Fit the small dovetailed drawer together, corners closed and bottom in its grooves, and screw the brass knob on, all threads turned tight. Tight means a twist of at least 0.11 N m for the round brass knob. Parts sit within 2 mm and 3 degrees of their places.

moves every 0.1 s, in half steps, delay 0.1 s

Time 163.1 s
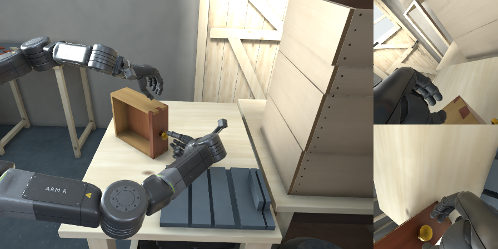C532 R492635443421500561526590534044t515517624i524576625m506577625r490540566l479539560e471613345 L476600460525594523430534437015t515469625i521438625m504439625r487438622l472436609e377573474

R497494495t500497500i500503500m500503500 L494494501t500503500i500497500m500497500r500497500l500497500
R491472475t500491500i500509500m500509500 L476476511t500508500i500491500m500491500r500491500l500491500
R484450456t500486500i500514500m500514500 L456456520t500510500i500490500m500490500r500490500l501491500
R482436444t500487500i500512500m500512500e502472435 L444442527l500493500
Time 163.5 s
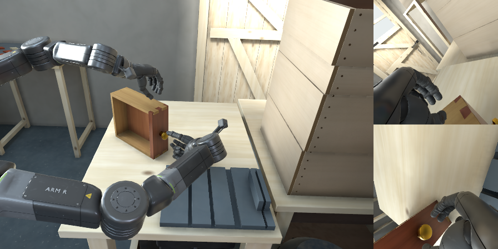C532 R492634441421500561526591534050t515515624i524580625m506580625r490540566l479539560e471612343 L475599461525594523430534437021t515471624i521435625m504435625r487435622l472432610e377572475

R481434442 L441442529
R482434441 L443444530
R484440447 L449448527
R489460465 L466466517
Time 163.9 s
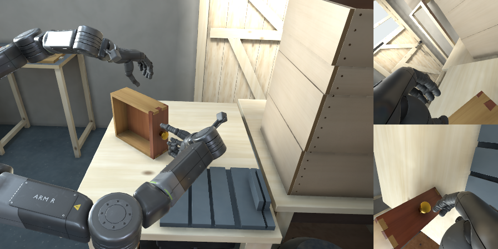C532 R489622430421500561526590533075t515502624i524592625m506592625r490540566l479539560e471607330 L464588466525594523430534437035t515478624i521428625m504428625r487428622l472426610e368568482

R492482486 L483484507
hold
hold
hold
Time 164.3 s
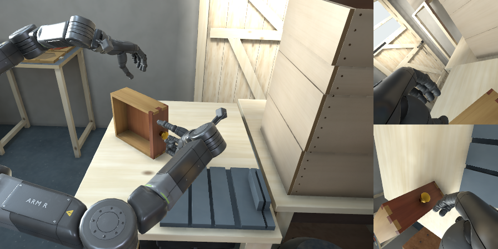C532 R488617426421500561526591533075t515501624i524592625m506592625r490540566l479539560e470605326 L460584468525594523430534437035t515478624i521428625m504428625r487428622l472426610e365566484

hold
hold
R497498499 L493498499
hold
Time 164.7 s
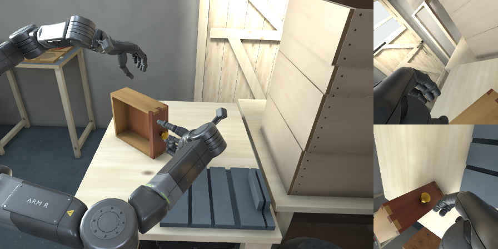C532 R488617426421500561526590534075t515501624i524592625m506592625r490540566l479539560e470605326 L460584468525594523430534437035t515478624i521428625m504428625r487428622l472426610e365566484

hold
hold
hold
hold
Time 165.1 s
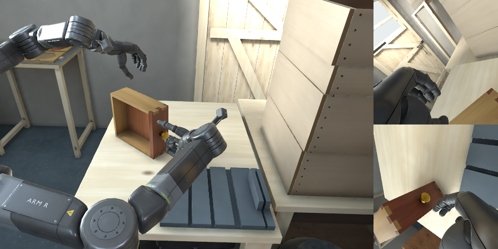C532 R488617426421500561526591534075t515501624i524592625m506592625r490540566l479539560e470605326 L459584468525594523430534437035t515478624i521428625m504428625r487428622l472426610e365566484

hold
hold
hold
hold
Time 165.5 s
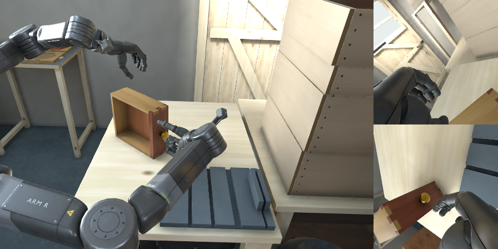C532 R488617426421500561526591534075t515501624i524592625m506592625r490540566l479539560e470605326 L459584468525594523430534437035t515478624i521428625m504428625r487428622l472426610e365566484

done
